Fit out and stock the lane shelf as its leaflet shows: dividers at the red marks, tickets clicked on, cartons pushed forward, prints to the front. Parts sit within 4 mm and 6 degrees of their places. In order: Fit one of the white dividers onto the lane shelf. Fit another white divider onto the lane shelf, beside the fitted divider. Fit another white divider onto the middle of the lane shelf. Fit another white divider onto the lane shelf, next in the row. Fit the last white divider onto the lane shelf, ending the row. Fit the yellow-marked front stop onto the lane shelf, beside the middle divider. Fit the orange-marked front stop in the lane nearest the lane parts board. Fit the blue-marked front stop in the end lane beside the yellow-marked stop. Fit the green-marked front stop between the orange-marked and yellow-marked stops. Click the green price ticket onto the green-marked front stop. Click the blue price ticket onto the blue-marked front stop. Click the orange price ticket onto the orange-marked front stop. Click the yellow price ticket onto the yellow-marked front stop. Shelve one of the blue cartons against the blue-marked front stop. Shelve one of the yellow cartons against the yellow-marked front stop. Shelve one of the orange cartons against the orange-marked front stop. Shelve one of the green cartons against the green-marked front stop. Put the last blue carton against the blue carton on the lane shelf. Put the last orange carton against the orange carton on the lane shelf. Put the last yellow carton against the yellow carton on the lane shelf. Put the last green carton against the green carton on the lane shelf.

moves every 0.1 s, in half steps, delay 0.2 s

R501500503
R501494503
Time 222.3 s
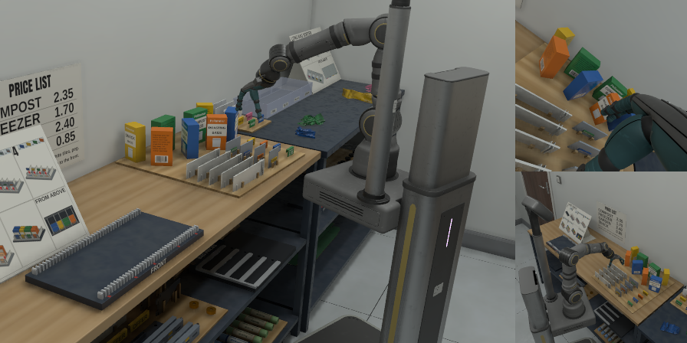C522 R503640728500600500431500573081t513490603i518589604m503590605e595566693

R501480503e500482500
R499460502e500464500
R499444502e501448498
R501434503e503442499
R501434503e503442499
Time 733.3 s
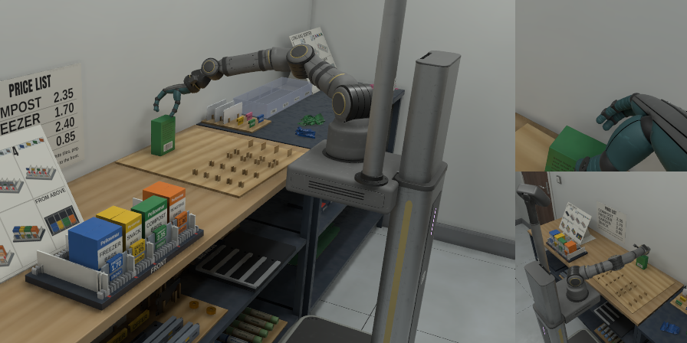C522 R432655761468588465413488547051t513508605i518571605m503571605e543601742

R501544498
R500530500
hold
hold
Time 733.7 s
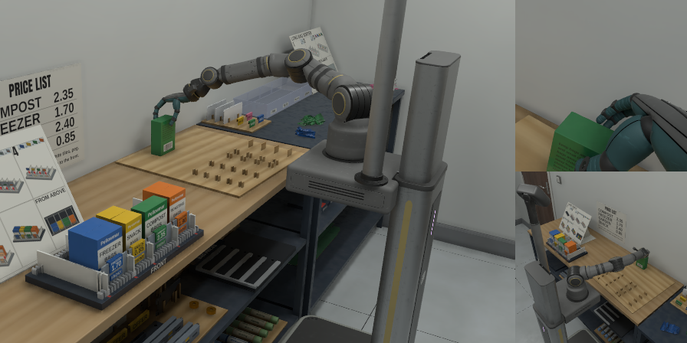C522 R432662761468588465413488547051t513508605i518571605m503571605e542604742

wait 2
Rt500504500i500496500m500497500
Rt500506500i500494500m500495500
Rt500506500
Rt500505500i500495500m500495500
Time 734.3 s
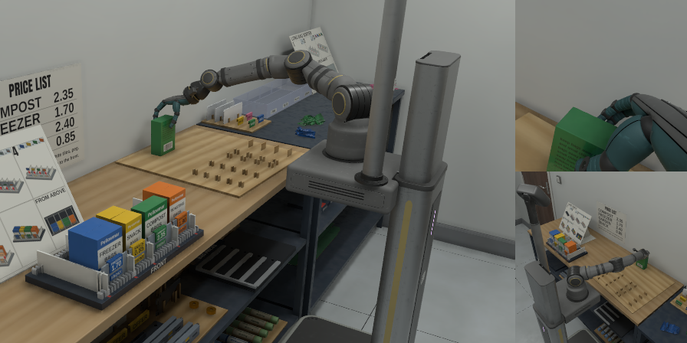C522 R432663761468588465413488547048t513509605i518569605m503570605e542605742

Rt500504500i500495500m500495500
Rt500499500m500495500
Ri500501500m500501500
Rt501509499i500496500m500499500
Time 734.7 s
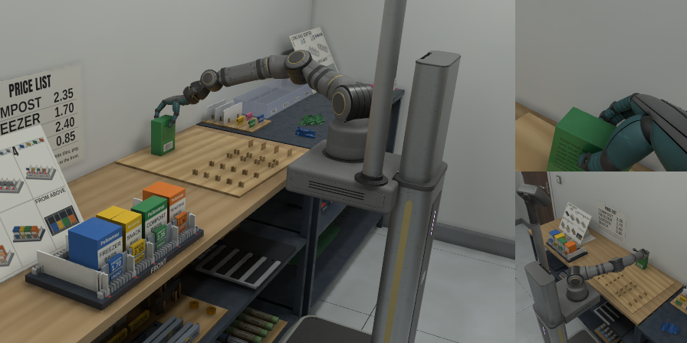C522 R432663761468588465413488547038t513514605i518564605m504564605e542605742

Rt501520496i499491498m500496499
Rt502524494i499485497m500492498
R500498500
R502484501t502522494i500483496m500490497
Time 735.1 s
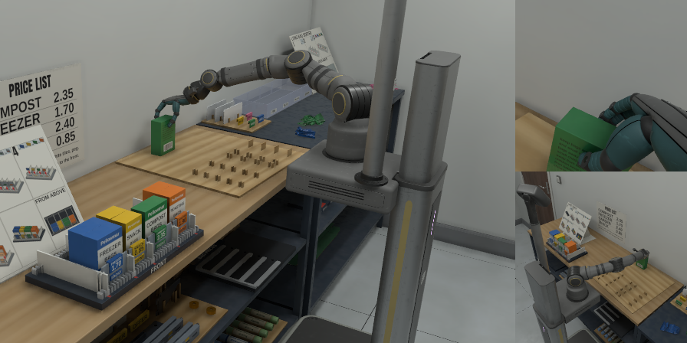C522 R432663761468588465413488547035t513516604i518564605m503564605e542605742

R503468499500498500500
R513456490500488500500
R524454480500476500500m500491498
R535464469500464500500
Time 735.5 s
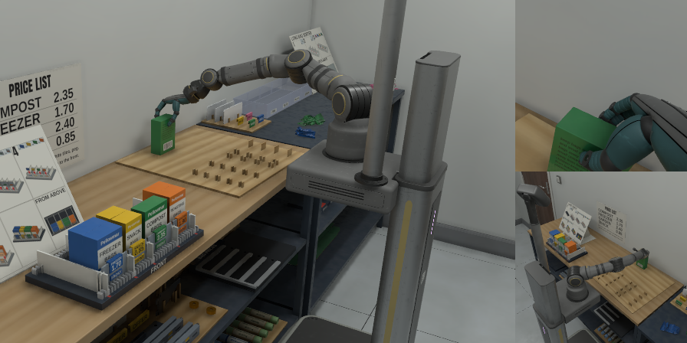C522 R432660761469588465413488547034t513516604i518562605m503563605e542603742

R542476464500456500500
R544486458500452500500
R547492457500450500500
R548494455499448502500
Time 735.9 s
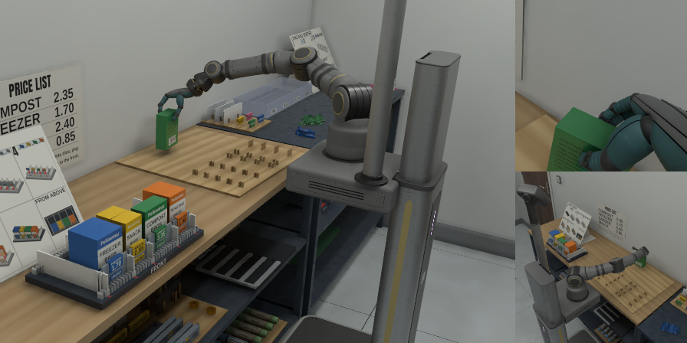C522 R437655756476588460406488530034t513516604i518562605m503563605e547603745

R548494455499448502500
R548496455497448501500
R548496455498448499500
R548496455498448499500
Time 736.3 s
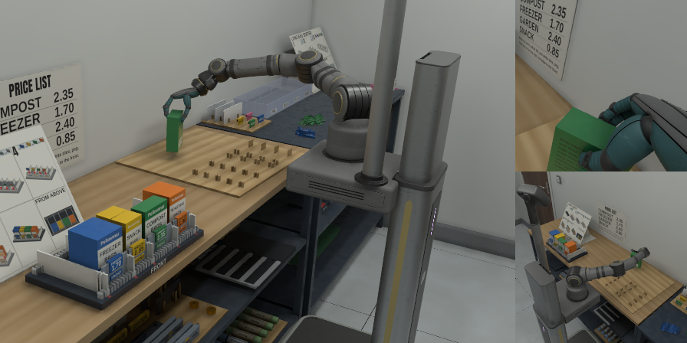C522 R445655749487589455401487504034t513516604i518562605m503563605e550606747

R548496455500448500500
R548496455500450500500
R548496455500450500500e497516501
R548496453498450499500
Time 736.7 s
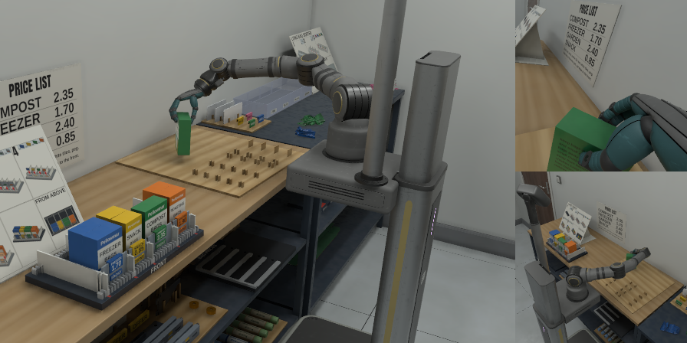C522 R452654742499588453404487477034t513516604i518562605m503563605e551608748

R547496452498448499500
R547496452499448497500
R547496452501448498500
R548496455500450500500
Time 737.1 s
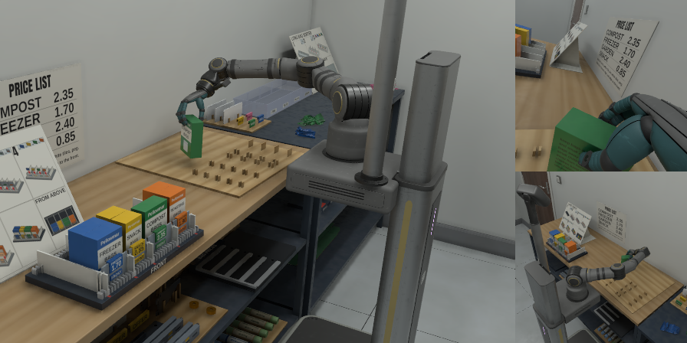C522 R460654734512588455413487452034t513516604i518562605m503563605e550610747

R546496454500450500500
R546494454498450499500
R543494455498452499500
R538496462500460500500
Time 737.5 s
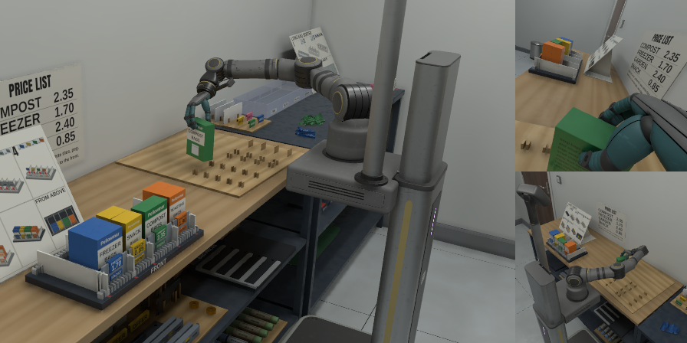C522 R467654727524589460429487431034t513516604i518562605m503563605e548610747

R530496471500470500500
R519498482501480498500
hold
Rt501523494m501492498
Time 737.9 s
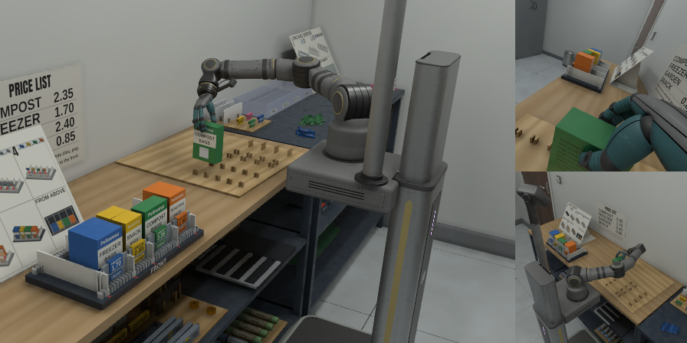C522 R473653722531588466445487417034t513516604i518562605m503563605e547609746

hold
hold
hold
Re500482496
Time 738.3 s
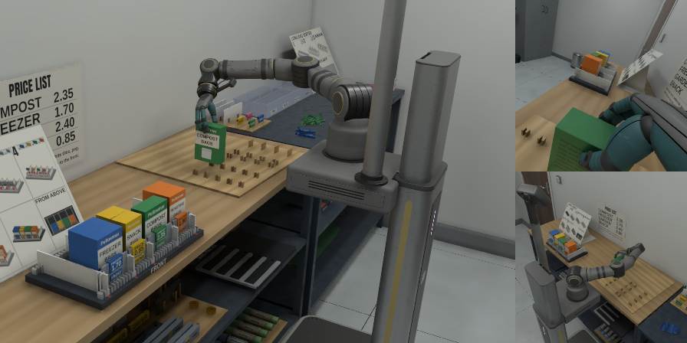C522 R474653721533588467448488415034t512516604i518562605m504563605e546609746

Re492458488
Re489440480
R500498500e486432472
Re480432465
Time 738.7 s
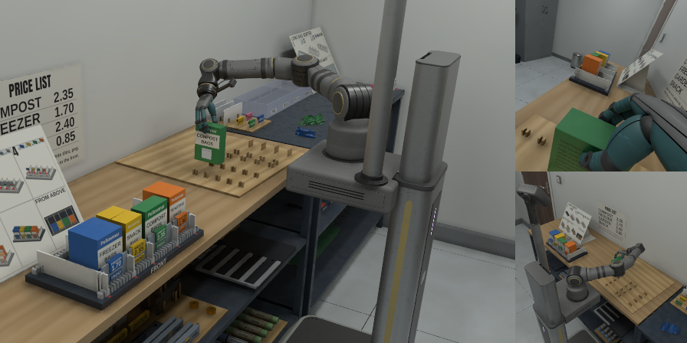C522 R474653721534588467448488415034t512516604i518562605m504563605e545605744

Re475438461
Re473442456
Re472448453
Re469454450
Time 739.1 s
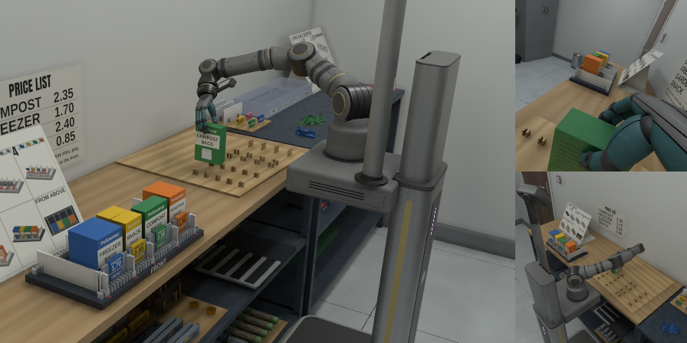C522 R474653721534588467448488415034t512516604i518562605m504563605e542595739

Re467460449
Rt503523494e466466446
Re465474446
Re469480450
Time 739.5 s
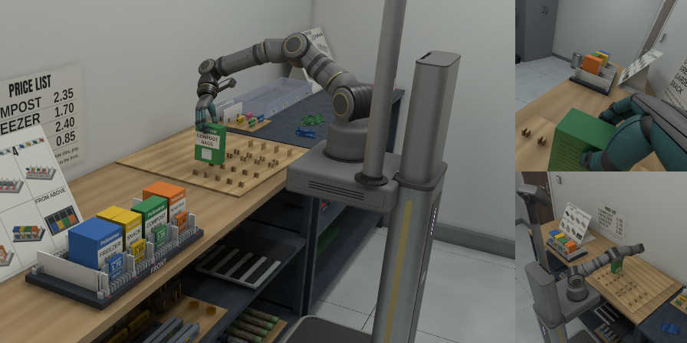C522 R474653721534588467448488416034t512516604i518562605m504563605e537588731

hold
hold
hold
hold
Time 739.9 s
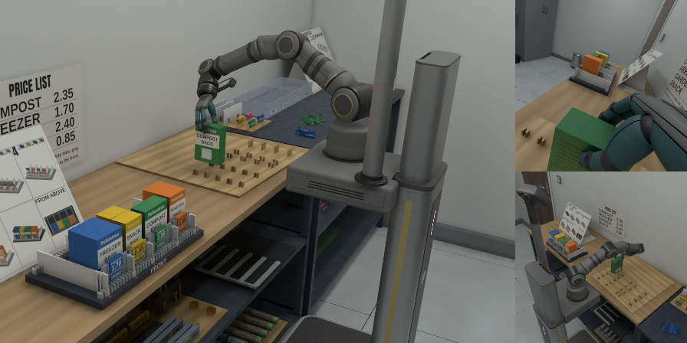C522 R474653721533588467448488416034t512516604i518562605m504563605e533586725

hold
R502512501502502501500
R502528501503502499500
R502542501503502499500
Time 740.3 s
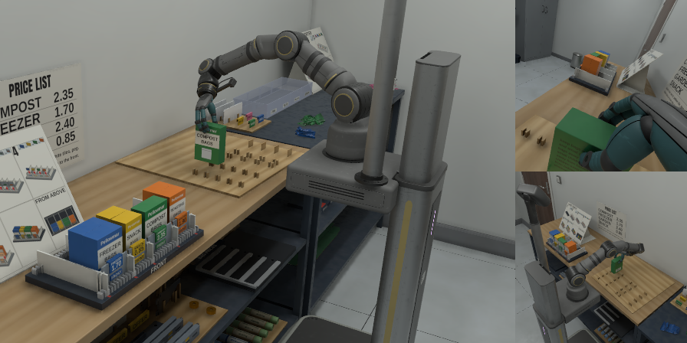C522 R474653721533588467448488416034t512516604i518562605m504563605e533586725

R502550501503502499500
R502544501t504524494
R502534501
R500520500
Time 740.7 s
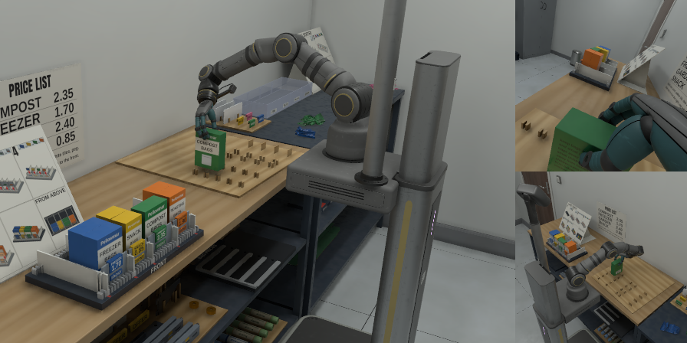C522 R474660721533589468447489416034t512516604i518562605m504563605e532588726

hold
hold
hold
hold
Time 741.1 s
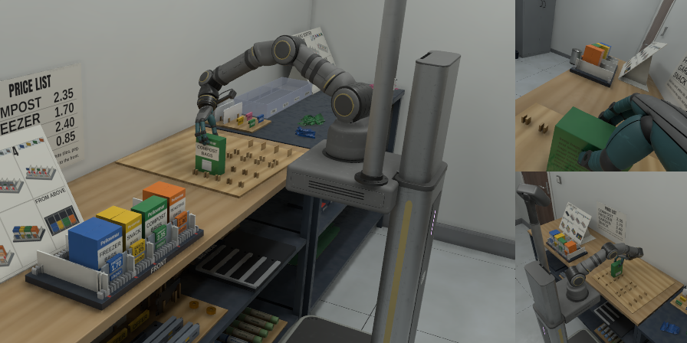C522 R474663721533589468447490416036t514514605i518562605m504563605e531590726

hold
Rt501512498i499492499m500496499
Rt499500500i500499500m500499500
Rt500499500i500501500m500501500
Rt500499500i500502500m500502500
R501502503t500499500i500502500m500503500
Rt500498500i500503500m500503500
Rt500493500i500507500m500507500
Rt500494500
R500498500t499497500
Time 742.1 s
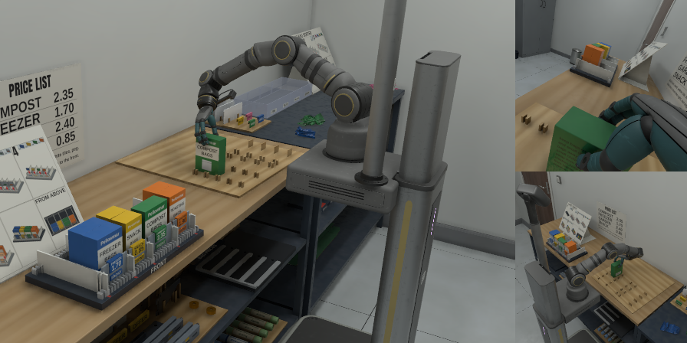C522 R474663721533589468446490416042t514512605i518566605m504566605e531590726

hold
R500492500
R500484500
R500470500
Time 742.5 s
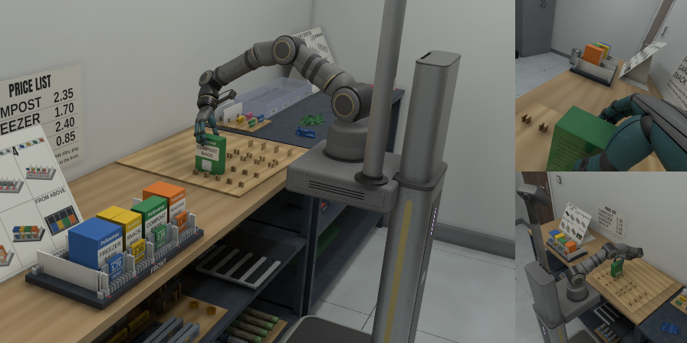C522 R474663721533589468446490416051t513507605i518571605m504571605e531590726

R502456501
R502448501
R502450501
R502462501
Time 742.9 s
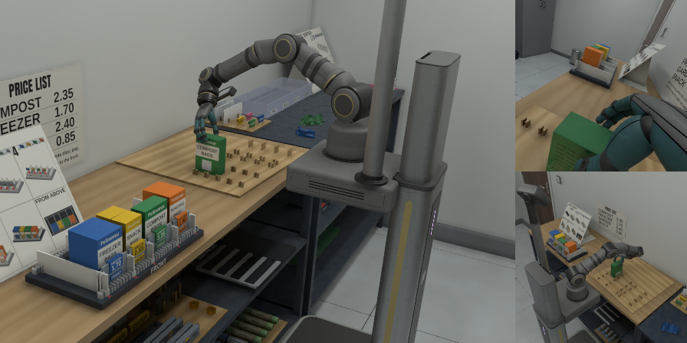C522 R474659721533589468447490416051t513507605i518571605m504571605e532587725

R500476500
hold
hold
hold
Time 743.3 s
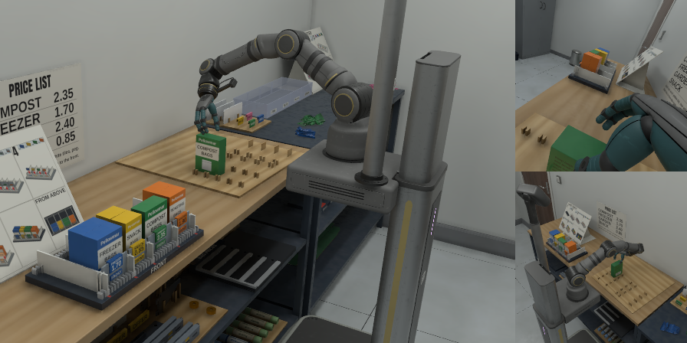C522 R474653721533589468447490416051t513507605i518571605m504571605e533585725

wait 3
R501500503
hold
hold
R504496502503504493500
R507492503506510485500
R514484504512518472500
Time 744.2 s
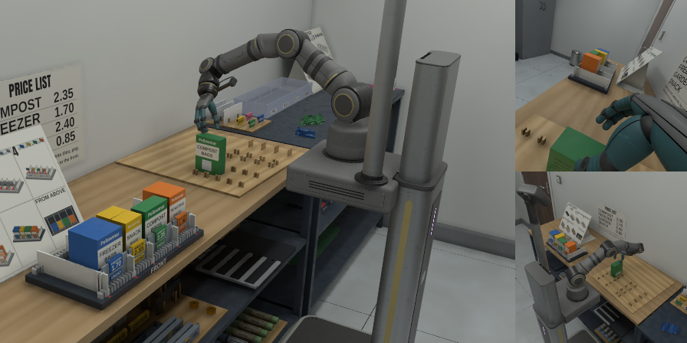C522 R474653721533589468446490416051t513507605i518571605m504571605e533585725

R520478504518526462500
R524472506523532451500
R527470507529540443500
R528472510530544439500
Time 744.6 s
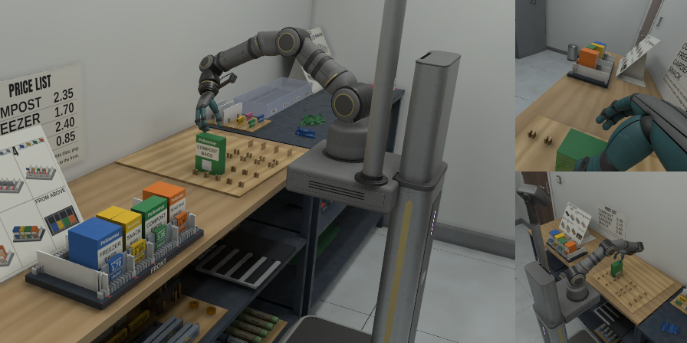C522 R477650722543585470438504422051t513507605i518571605m504571605e534581722

R528474512535548439500
R527478514536550441500
R525482513539552445500e496480459
R524486515540554448500
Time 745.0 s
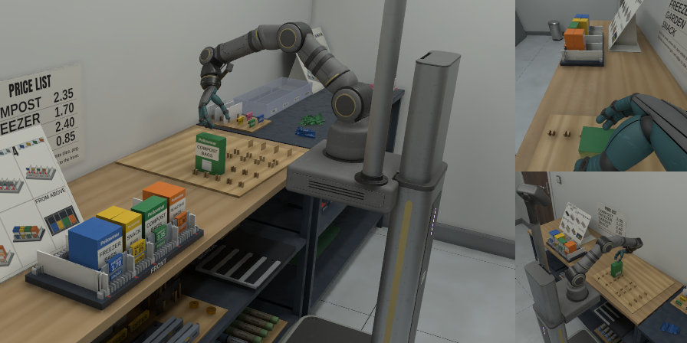C522 R482646723562573470428537441051t513507605i518571605m504572605e534577717

R521486518543556451500
R517488520546558454500
R517490522549560458500
R516492524549560462500
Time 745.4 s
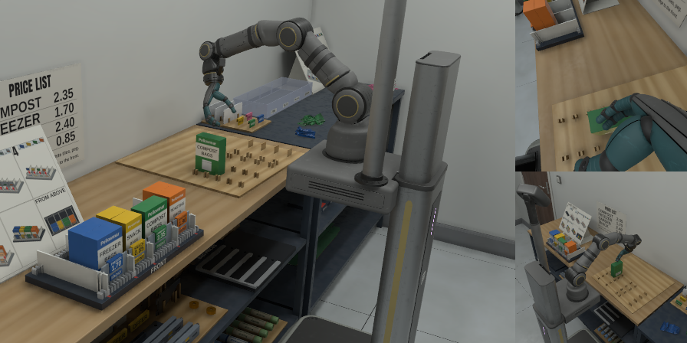C522 R486643725571561465430567473051t513507605i518571605m504572605e533574711

R515492526549562467500
R512492529551562472500
R511494531552562475500
R509494534554562480500
